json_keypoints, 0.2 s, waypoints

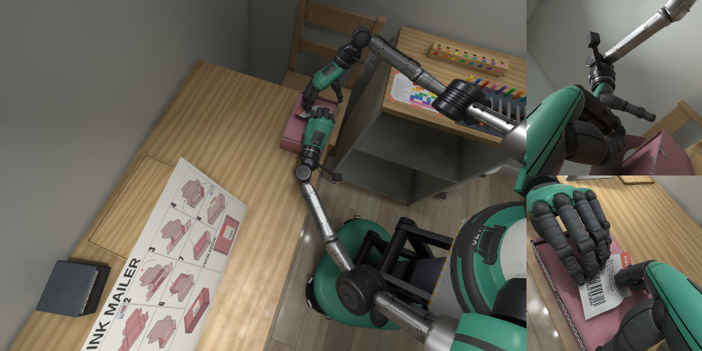R 591 -251 892, -26 6 -96, 64 75 -12, 96, tips 15 -12 123, 21 106 124, 4 106 126, -13 106 122, -28 104 102. L 560 -196 908, 32 -83 -45, 0 47 -88, 0, tips 15 -41 124, 21 -52 125, 4 -51 126, -12 -51 121, -28 -50 109. Base. Camera 464 317 1570, 20 -32 -93, -82 -58 2
{"right": {"points": [622.4, -258.9, 1007.1, 553.9, -295.1, 898.7, 628.6, -207.5, 884.3], "thumb": [14.6, -11.8, 123.0], "index": [21.5, 105.9, 123.9], "middle": [4.0, 106.2, 125.6], "ring": [-12.9, 106.2, 121.9], "little": [-27.7, 104.4, 101.9]}, "left": {"points": [521.1, -95.5, 961.2, 560.0, -190.8, 898.8, 560.1, -200.3, 916.4], "thumb": [15.2, -40.8, 123.6], "index": [21.1, -51.9, 124.6], "middle": [4.1, -51.4, 125.6], "ring": [-12.3, -51.4, 120.8], "little": [-27.5, -49.6, 109.2]}, "base": [0.0, 0.0, 0.000]}

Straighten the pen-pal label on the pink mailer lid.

{"right": {"points": [622.5, -258.9, 1006.9, 553.9, -295.1, 898.5, 628.6, -207.6, 884.1], "thumb": [14.6, -12.0, 123.5], "index": [21.4, 106.2, 124.7], "middle": [3.9, 106.2, 125.6], "ring": [-12.9, 106.4, 121.9], "little": [-27.6, 104.5, 101.9]}, "left": {"points": [521.1, -95.5, 961.3, 559.9, -190.7, 898.7, 560.0, -200.4, 916.8], "thumb": [17.0, -50.6, 120.3], "index": [20.3, -43.5, 120.9], "middle": [4.5, -47.3, 123.7], "ring": [-12.3, -51.0, 120.6]}, "base": [0.0, -0.1, 0.000]}
